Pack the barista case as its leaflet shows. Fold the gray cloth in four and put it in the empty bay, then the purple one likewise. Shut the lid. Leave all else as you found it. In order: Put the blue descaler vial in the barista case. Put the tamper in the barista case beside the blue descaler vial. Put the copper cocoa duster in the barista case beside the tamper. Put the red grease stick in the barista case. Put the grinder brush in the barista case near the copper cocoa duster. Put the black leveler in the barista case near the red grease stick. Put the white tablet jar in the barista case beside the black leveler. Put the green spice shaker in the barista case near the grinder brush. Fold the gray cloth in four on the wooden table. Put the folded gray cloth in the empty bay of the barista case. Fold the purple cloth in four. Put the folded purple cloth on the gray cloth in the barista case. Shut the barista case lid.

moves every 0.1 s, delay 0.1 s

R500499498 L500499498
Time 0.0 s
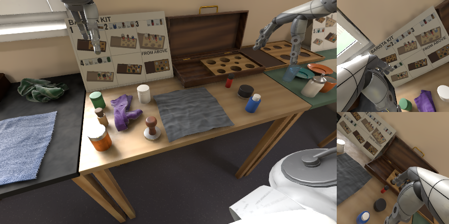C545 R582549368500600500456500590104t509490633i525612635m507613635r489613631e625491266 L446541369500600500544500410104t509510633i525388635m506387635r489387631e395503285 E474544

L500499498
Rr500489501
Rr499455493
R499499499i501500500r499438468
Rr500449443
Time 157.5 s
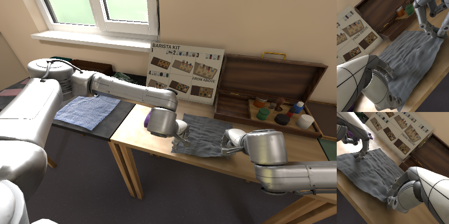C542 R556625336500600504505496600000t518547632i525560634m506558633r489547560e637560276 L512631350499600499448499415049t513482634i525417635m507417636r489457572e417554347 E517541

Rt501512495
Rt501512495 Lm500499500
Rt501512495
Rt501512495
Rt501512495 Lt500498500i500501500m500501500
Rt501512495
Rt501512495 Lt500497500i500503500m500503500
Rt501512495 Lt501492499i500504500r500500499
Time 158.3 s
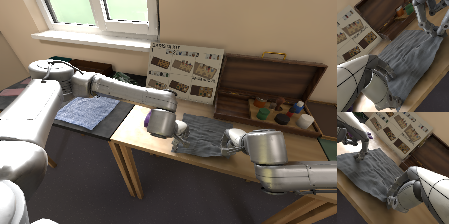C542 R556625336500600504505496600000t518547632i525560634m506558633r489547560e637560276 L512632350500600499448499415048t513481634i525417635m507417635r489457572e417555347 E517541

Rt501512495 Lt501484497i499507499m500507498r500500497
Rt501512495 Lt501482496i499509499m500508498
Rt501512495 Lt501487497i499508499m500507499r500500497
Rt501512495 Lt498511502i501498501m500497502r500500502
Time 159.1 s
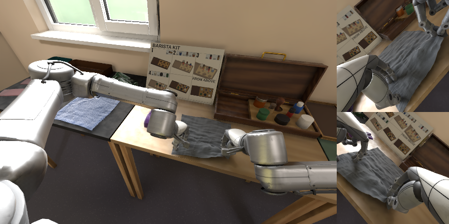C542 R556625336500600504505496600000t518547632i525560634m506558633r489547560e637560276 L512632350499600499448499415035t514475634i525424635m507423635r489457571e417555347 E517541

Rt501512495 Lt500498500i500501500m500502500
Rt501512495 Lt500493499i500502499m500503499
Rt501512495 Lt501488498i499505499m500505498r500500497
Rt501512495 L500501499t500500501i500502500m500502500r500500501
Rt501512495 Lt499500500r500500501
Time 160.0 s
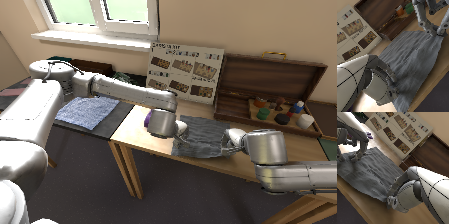C542 R556625336500600504505496600000t518547632i525560634m506558633r489547560e637560276 L512633350499600499448499415007t518457630i525433633m507435632r489457568e417555347 E517541

Rt501512495 Lt497514504i501494502m500494503r500500503
Rt501512495 Lt497515505m500495503
Rt501512495 Lt497513504i501495503m500495502
Rt501512495 Li501497502m500497501
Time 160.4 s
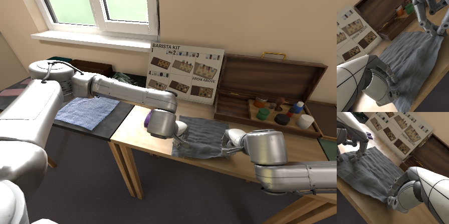C542 R556625336500600504505496600000t518547632i525560634m506558633r489547560e637560276 L512633350499600499448499415017t516465633i525432634m507433634r489457571e417555347 E517541

Rt501512495 Lt499504501i501497502m500497501
Rt501512495
Rt501512495 Li501496502
Rt501512495 Li501495501
Rt501512495
Rt501512495 L499502497i501494501m500501500
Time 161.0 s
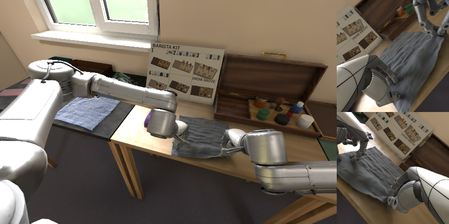C542 R556625336500600504505496600000t518547632i525560634m506558633r489547560e637560276 L512632350500600499448499415022t515469634i526432635m507430635r489457571e417555347 E517541

Rt501512495 L499502496t500499500
Rt501512495 L499502495i501495501
Rt501512495 L499502494
Rt501512495 L499502493
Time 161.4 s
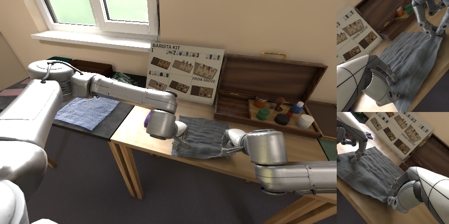C542 R556625336500600504505496600000t518547632i525560634m506558633r489547560e637560276 L511632349500600500448499415023t515468634i526428636m507431635r489457571e417555347 E517541

Rt501512495 L498502493
Rt501512495 L498502494i500500501
Rt501512495 L498502494i500502500
Rt501512495 L499499496i500504500
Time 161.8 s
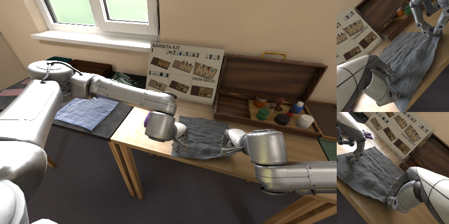C542 R556625336500600504505496600000t518547632i525560634m506558633r489547560e637560276 L511632347500600500448500415024t515468634i526425637m507431635r489457571e417555347 E517541

Rt501512495 L499495497i499505499
Rt501512495 L499490498i499504499
Rt501512495 L499487498501501499500t500501500i499501499m500499500
Rt501512495 L498489496502502498500
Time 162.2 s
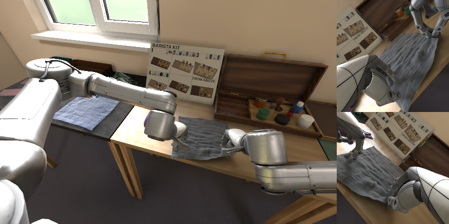C542 R556625336500600504505496600000t518547632i525560634m506558633r489547560e637560276 L510629346499600499448499415022t515468634i526430636m507431635r489457571e416553346 E517541

Rt501512495 L495493494503504497500t500502500i500498500m500498500
Rt501512495 L493497492505507495500t500502500i500498500m500498500
Rt501512495 L491499490507509493500
Rt501512495 L489499488508510492500t500503500i500497500m500497500
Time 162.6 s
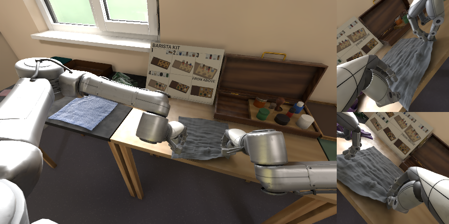C542 R556625336500600504505496600000t518547632i525560634m506558633r489547560e637560276 L509627344506600505441507419026t515470634i525429635m507429635r489457571e412552345 E517541

Rt501512495 L488498487509510491500t500501500i500498500m500498500
Rt501512495 L488499486509510491500t499503500i500497500m500497500
Rt501512495 L489500487509511491500t500501500i500499500m500499500e466512481
Rt501512495 L490500487508511491500t499504500i500497500m500496500e464521475
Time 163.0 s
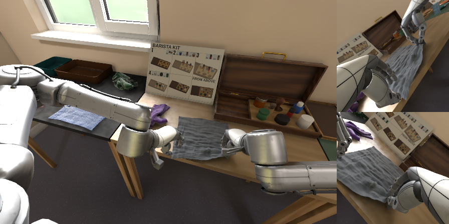C542 R556625336500600504505496600000t518547632i525560634m506558633r489547560e637560276 L505627339520597516432525431031t515473634i525426635m507425635r489457571e400555339 E517541

Rt501512495 L490499487508510491500t500501500i500499500m500499500e458537465
Rt501512495 L490499489508509492500t499504500i500496500m500497500e457547457
Rt501512495 L490500491507508493500t500501500i500499500m500499500e462545455
Rt501512495 L493502493506506494500t500503500i500497500m500497500e472536462
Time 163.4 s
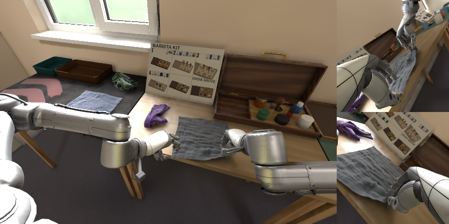C542 R556625336500600504505496600000t518547632i525560634m506558633r489547560e637561276 L501626335533591523427540445037t514476634i525422635m507423635r489457571e383568326 E517541

R500500499t501512495 L496504495504504495500e483528471
Rt501512495 L499506498503503497500e491521481
Rt501512495 L501508500e496517488
Rt501512495 L502511500e500518491
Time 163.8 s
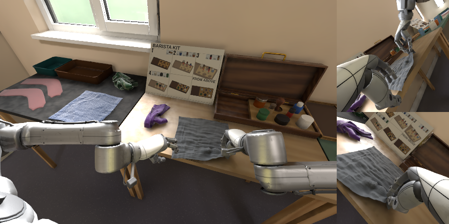C542 R556626336500600504505496600000t518547632i525560634m506558633r489547560e637561276 L500628334540588526426547452041t514478634i525420635m507420635r489457571e375580313 E517541

Rt501512495 L502512500e502518492
Rt501512495 L502511501e502515494
Rt501512495 L502508501e502511496
Rt501512495 L502504499
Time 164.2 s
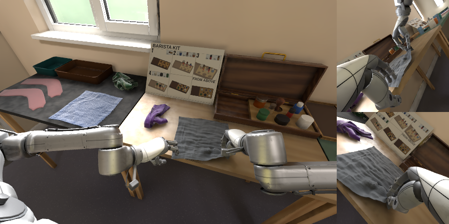C542 R556626336500600504505496600000t518547632i525560634m506558633r489547560e637561276 L501633334540588526426548452041t514478634i525420635m507420635r489457571e375587309 E517541

Rt501512495
Rt501512495
Rt501512495
Rt501512495
Rt501512495 L502500500
Rt501512495 L505500501e504508500
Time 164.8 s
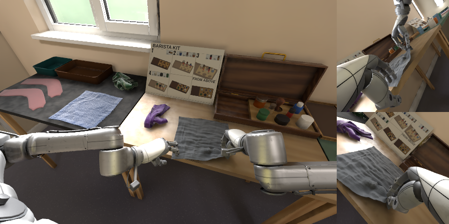C542 R556626336500600504505496600000t518547632i525560634m506558633r489547560e637561276 L501634334540588526426548452041t514478634i525420635m507420635r489457571e375589309 E517541

Rt501512495 L508500502e507512501
Rt501512495 L509499502e508513501
Rt501512495 L510500502e509513502
Rt501512495 L510500502e510513502
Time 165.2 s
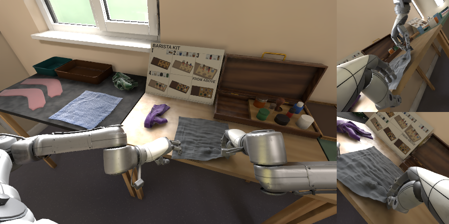C542 R556626336500600504505496600000t518547632i525560634m506558633r489547560e637561276 L504634336540588526426548452041t514478634i525420635m507420635r489457571e378593309 E517541

Rt501512495 L510500502e510512502
Rt501512495 L510500502e510512501
Rt501512495 L508500502e508512500
Rt501512495 L507500501t500498500i500502500m500502500e507511499
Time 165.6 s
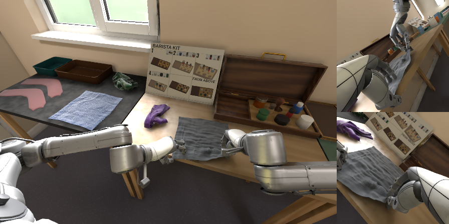C542 R556626336500600504505496600000t518547632i525560634m506558633r489547560e637561276 L509635337540588526426547452041t514478634i525420635m507420635r489457571e382598309 E517541

Rt501512495 L503498500t500496500m500501500e504506499
Rt501512495 L500497499t501491498i500504499m500504499r500500498
Rt501512495 L498497498t500498500i500502500m500502500r500500501
Rt501512495 Lt500498500m500501500r500500501
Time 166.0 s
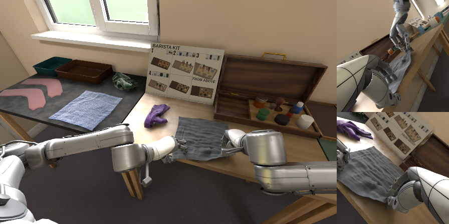C542 R556626336500600504505496600000t518547632i525560634m506558633r489547560e637561276 L509634337540588526426548452032t515472633i525424635m507423635r489457570e383601309 E517541

Rt501512495 L499498498t500493499i500503500m500503499r500500499
Rt501512495 L499497498t501488498i500506499m500505499r500500497
Rt501512495 L499497498t500502500i500501500m500500501r500500501
Rt501512495 L499497498t499506501i500502500m500501501r500500502
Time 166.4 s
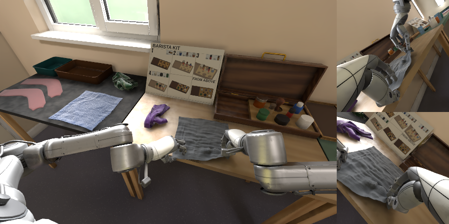C542 R556626336500600504505496600000t518547632i525560634m506558633r489547560e637561276 L509634337540588526426548452022t516466633i525428635m507427634r489457569e383600309 E517541

Rt501512495 L499497498i500503501m500504501
Rt501512495 L498497498m500505500e499502497
Rt501512495 Li500504500m500505500e499503497
Rt501512495 L499497499t500494499i500502499m500502499r500500499
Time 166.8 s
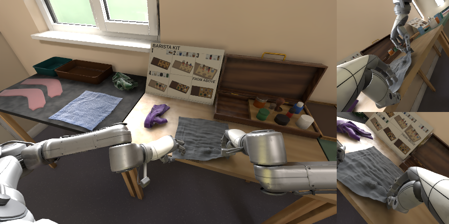C542 R556626336500600504505496600000t518547632i525560634m506558633r489547560e637561276 L508633336540588526426548452026t515472634i525431636m507430635r489457571e382600308 E517541

Rt501512495 Lt500499500i500502500m500501500r499500500
Rt501512495 L499497498t501497500i500504500m500504500r499500500
Rt501512495 Lt500497500r500500501
Rt501512495 L499497498t501495500i500505500m500505500
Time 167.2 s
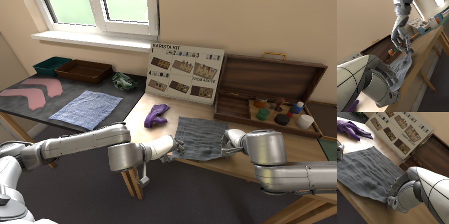C542 R556626336500600504505496600000t518547632i525560634m506558633r489547560e637561276 L508632336540588526426548452019t515469634i525435635m507434635r489457571e382600308 E517541

Rt501512495 Lt501493500i500504500m500504500
Rt501512495 L499498499t500497501i500504500m500505500
Rt501512495 Lt500497501i500505500m500505500
Rt501512495 L499500498t501496500i500505500m500505500
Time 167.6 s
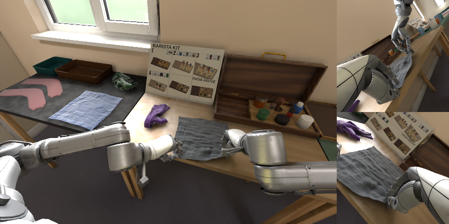C542 R556626336500600504505496600000t518547632i525560634m506558633r489547560e637561276 L508631336540588526426548452008t516464634i525440636m507440635r489457572e381600308 E517541

Rt501512495 Lt501494500i500506500m500505500
Rt501512495 Lt501494500i500506500m500505500
Rt501512495 Lt501495500i500505499m500505500
Rt501512495 Lt501494500i500504499
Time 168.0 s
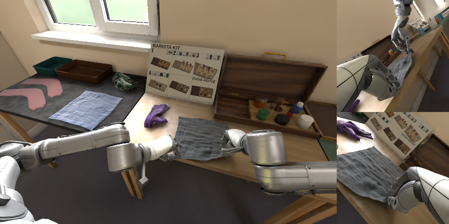C542 R556626336500600504505496600000t518547632i525560634m506558633r489547560e637561276 L507631336540588526426548452000t517459635i526446636m507445636r489457572e381600307 E517541

Rt501512495 Lt501492499
Rt501512495 Lt501491498i499502499m500504498
Rt501512495 Lt502485495i498505498m499508496r500500498
Rt501512495 Lt503478492i497509497m498512494r500500497
Rt501512495 Lt503476490i496510496m498513493r500500497
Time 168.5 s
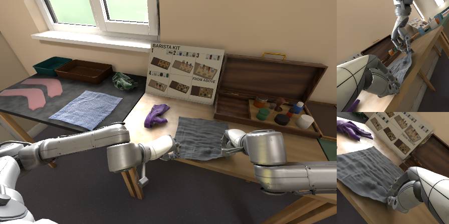C542 R556626336500600504505496600000t518547632i525560634m506558633r489547560e637561276 L507631336540588526426548452000t517456636i526448635m507446637r489457571e381600307 E517541

Rt501512495 Lt503477491r500500497
Rt501512495 Lt502478491r500500497
Rt501512495 Lt502478491r500500497
Rt501512495 Lt502478491r500500497
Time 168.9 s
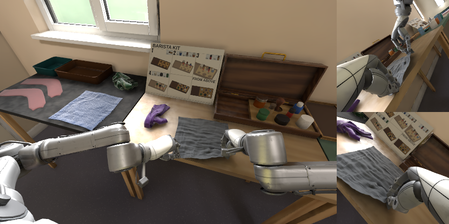C542 R556626336500600504505496600000t518547632i525560634m506558633r489547560e637561276 L507631336540588526426548452000t518454635i525447635m505450635r489456567e381600307 E517541

Rt501512495 L500499500t502478491r500499497
Rt501512495 L501498500t502478491r500499497
Rt501512495 L501498500499499501500t502478491r500499497
Rt501512495 L501497500498499503500t502478491
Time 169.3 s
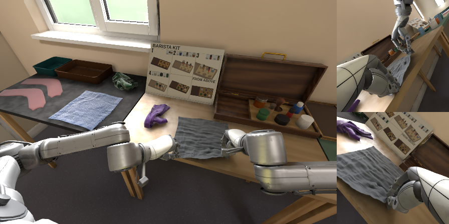C542 R556626336500600504505496600000t518547632i525560634m506558633r489547560e637561276 L508631336540588526426548452000t518454635i525447635m505450635r489456563e381600308 E517541

Rt501512495 L501496501497498504500t502478491r500499498
Rt501512495 L501495502497498504500t502478491i497512495r500498499
Rt501512495 L501496502498498503500t502478491
Rt501512495 L501496501498498503500t502478491
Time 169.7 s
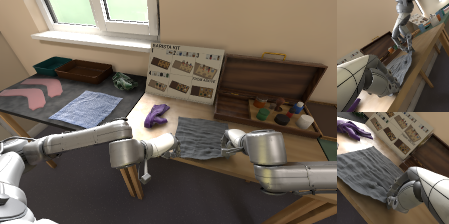C542 R556626336500600504505496600000t518547632i525560634m506558633r489547560e637561276 L508630337535591524425542448000t518454635i525447635m505450635r489454560e383598311 E517541

Rt501512495 L501496501497498504500t502479491
Rt501512495 L501495502497498504500t502479491
Rt501512495 L501496502497499504500t502479491
Rt501512495 L501496501498499504500t502479491
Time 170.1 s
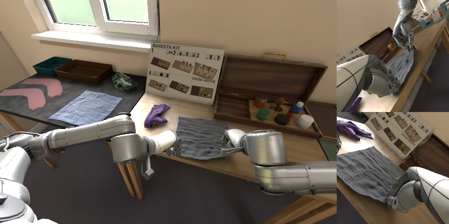C542 R556626336500600504505496600000t518547632i525560634m506558633r489547560e637561276 L508629338530593521425536445000t518453635i527447635m505451635r489453560e386597315 E517541

Rt501512495 L501496501498498504500t502479491
Rt501512495 L501495502497498503500t502479491
Rt501512495 L501495502497498503500t502479491
Rt501512495 L501496502498498504500t502479491
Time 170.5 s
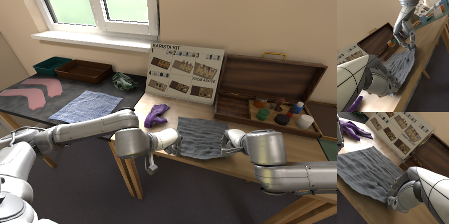C542 R556626336500600504505496600000t518547632i525560634m506558633r489547560e637561276 L508628338524595518425530442000t518453635i527447636m505451635r489453560e389596319 E517541

Rt501512495 L501496502498498504500t502479491
Rt501512495 L501496502497498504500t502479491
Rt501512495 L501496501497498504500t502479491
Rt501512495 L501496501497498504500t502479491
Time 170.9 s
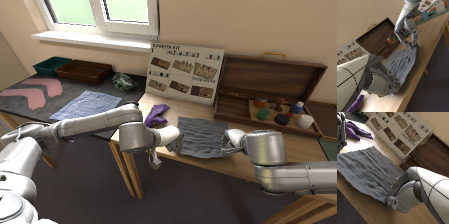C542 R556626336500600504505496600000t518547632i525560634m506558633r489547560e637561276 L508626340519597515425524438000t518453635i527447636m505451635r489453560e393594323 E517541

Rt501512495 L501496502498498503500t502479491
Rt501512495 L501496502498498503500t502479491
Rt501512495 L501496501498499503500t502479491
Rt501512495 L500497500498499502500t502480492
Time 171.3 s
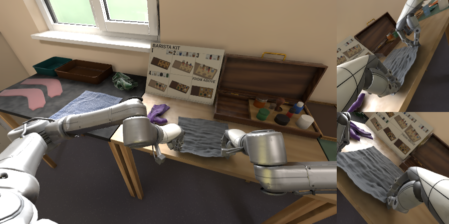C542 R556626336500600504505496600000t518547632i525560634m506558633r489547560e637561276 L508625340513598511426518435000t518452634i527446636m505451634r489453560e396593326 E517541

Rt501512495 L500498500t502480492
Rt501512495 Lt502480492
Rt501512495 Lt502480491
Rt501512495 Lt502480491
Rt501512495 Lt502480492
Rt501512495 L500499499500500501500t502480492
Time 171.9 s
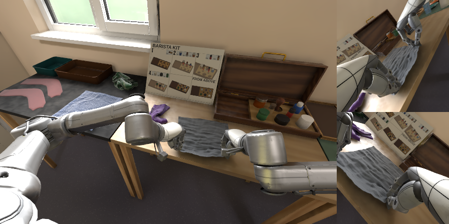C542 R556626336500600504505496600000t518547632i525560634m506558633r489547560e637561276 L508625341512599510426515434000t518452634i527446636m505452634r489453560e397592327 E517541

Rt501512495 Lt502480492
Rt501512495 Lt502480491
Rt501512495 Lt502480491
R500497501t501512495 L500497501t502480492
R501495503t501512495 L501494504500499500500t502480492
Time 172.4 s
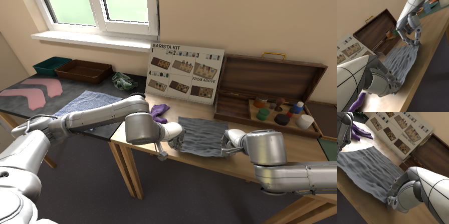C542 R556626336500600504505496600000t518547632i525560634m506558633r489547560e637561276 L508625341511599510426514434000t518452634i527446636m505452634r489453560e398592327 E517541

R501493504t501512495 L501492506499499501500t502480492
R501493504499500500500t501512495 L501492506499499501500t502480491
R501493505t501512495 L501492506499499501500t502480491
R501493506499500500500t501512495e498490504 L501492507499499501500t502480491
